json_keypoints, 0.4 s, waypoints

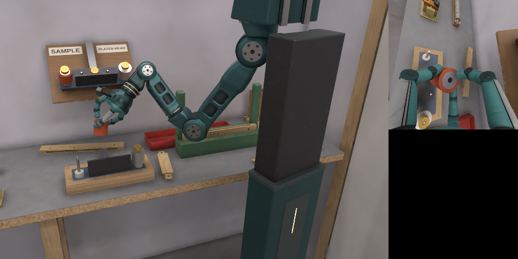R 421 400 246, 53 50 -69, 78 -60 17, 38, tips 0 -34 152, 12 7 146, -30 17 152. Base. Camera -706 770 745, 74 -52 -42, -56 -83 2
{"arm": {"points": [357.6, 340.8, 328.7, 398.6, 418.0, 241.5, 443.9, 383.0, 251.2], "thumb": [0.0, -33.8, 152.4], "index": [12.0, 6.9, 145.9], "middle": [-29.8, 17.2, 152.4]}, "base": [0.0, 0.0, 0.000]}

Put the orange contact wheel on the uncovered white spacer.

{"arm": {"points": [360.5, 443.3, 290.5, 398.3, 511.7, 196.9, 436.3, 497.0, 211.5], "thumb": [0.0, -19.2, 148.0], "index": [11.9, 6.5, 145.7], "middle": [-9.9, 6.2, 144.5]}, "base": [-0.1, 0.0, 0.000]}
